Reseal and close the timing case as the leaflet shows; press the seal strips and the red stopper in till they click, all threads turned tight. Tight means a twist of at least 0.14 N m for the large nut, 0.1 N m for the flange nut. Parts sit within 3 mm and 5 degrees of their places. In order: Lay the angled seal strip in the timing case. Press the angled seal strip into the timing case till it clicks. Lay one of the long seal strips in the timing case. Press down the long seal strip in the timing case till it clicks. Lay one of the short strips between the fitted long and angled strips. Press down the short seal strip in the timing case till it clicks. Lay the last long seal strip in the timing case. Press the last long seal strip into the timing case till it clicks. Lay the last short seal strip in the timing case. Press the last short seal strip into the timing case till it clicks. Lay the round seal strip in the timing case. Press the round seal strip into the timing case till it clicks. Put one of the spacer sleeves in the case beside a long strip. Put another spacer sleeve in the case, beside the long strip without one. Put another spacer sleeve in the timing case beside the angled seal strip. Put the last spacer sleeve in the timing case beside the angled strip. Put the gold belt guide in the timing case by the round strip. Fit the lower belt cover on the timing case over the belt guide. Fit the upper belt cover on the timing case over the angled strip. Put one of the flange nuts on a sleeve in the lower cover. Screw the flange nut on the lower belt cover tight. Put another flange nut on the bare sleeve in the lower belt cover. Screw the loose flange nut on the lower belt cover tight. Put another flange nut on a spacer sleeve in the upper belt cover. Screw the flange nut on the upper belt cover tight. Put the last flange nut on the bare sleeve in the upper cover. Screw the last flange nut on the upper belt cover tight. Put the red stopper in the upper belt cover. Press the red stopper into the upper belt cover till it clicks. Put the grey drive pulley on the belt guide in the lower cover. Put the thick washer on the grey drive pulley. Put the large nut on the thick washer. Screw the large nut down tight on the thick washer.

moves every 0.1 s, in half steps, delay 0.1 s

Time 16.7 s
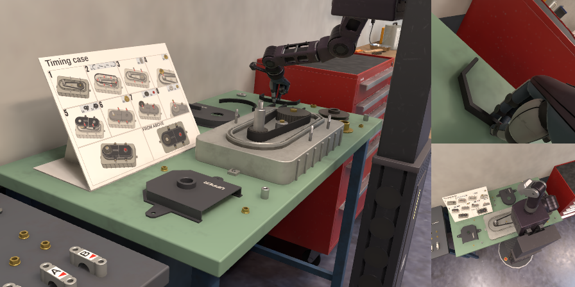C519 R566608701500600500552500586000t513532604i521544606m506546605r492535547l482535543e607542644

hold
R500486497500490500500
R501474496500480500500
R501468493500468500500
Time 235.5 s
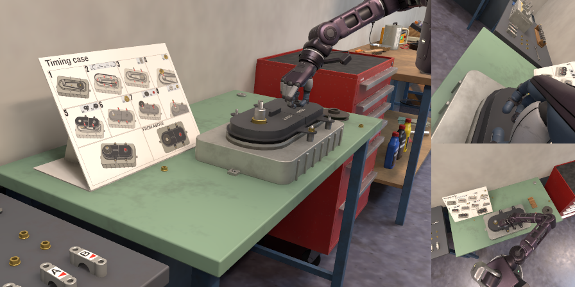C519 R558575545500600499429500430012t514522591i515556591m505536562r492533555l482533549e628500583

hold
hold
B506496500
B517489500
B530481500
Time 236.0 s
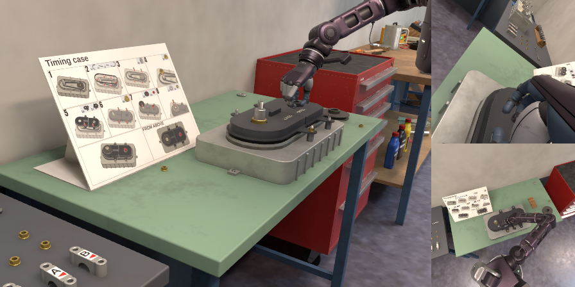C519 R558575545500600500429500430012t514522591i515556591m505537562r492533555l482532550e628500583

B540474500
B548469501
B553465501
B554465500
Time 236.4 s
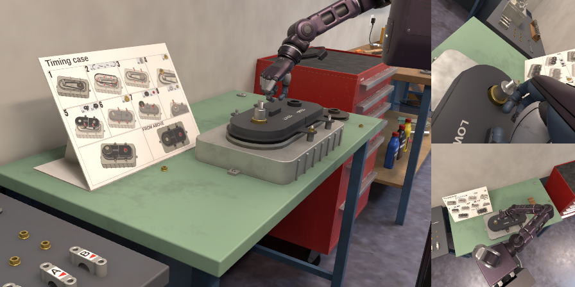C519 R544575561500600499429499430012t514522591i515556591m505537562r492533555l482532550e616500596

B551466500
B547470500
B539475501
B528482500
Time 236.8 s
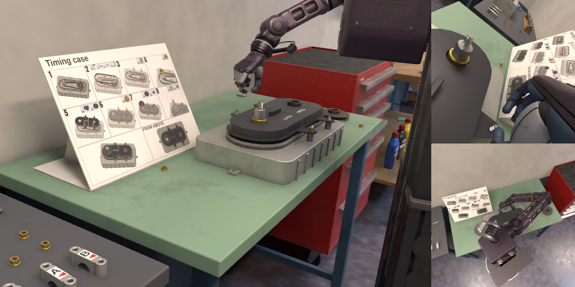C519 R528575580500600499429499430012t514522591i515556591m505537562r492533555l482532550e600500616

B515490500
hold
hold
hold
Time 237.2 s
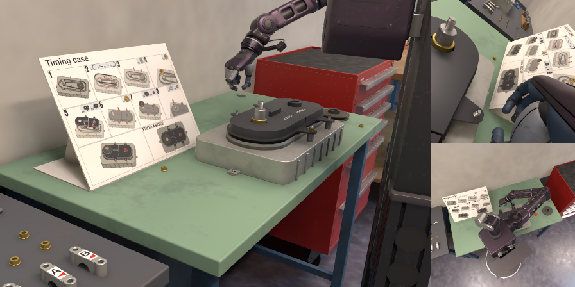C519 R524575585500600499429499430012t514522591i515556591m505537562r492533555l482532550e594500623

hold
hold
hold
hold
